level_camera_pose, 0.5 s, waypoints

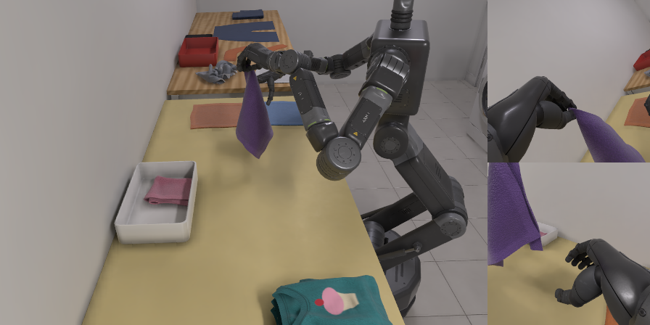R 46 641 1484, -18 80 -58, -93 -33 -17, 55, tips 15 12 124, 21 81 125, 4 82 125, -13 82 122, -28 85 109. L -1 436 1281, -50 70 51, 49 72 -50, 0, tips 16 -41 125, 21 -55 127, 4 -44 123, -13 -47 122, -27 -49 109. Base. Camera 823, -1 53 85, 100 3 0
R512660621482580442407467483055t500500500i500500500m500500500r500500500l500500500 L500609570450570551549572450000t500500500i500500500m500500500r500500500l500500500 B500500500

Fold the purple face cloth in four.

R507662616492580441401489499055t500499500 L503609567462574556542567439000t505461478i498527487m502507495l499499500
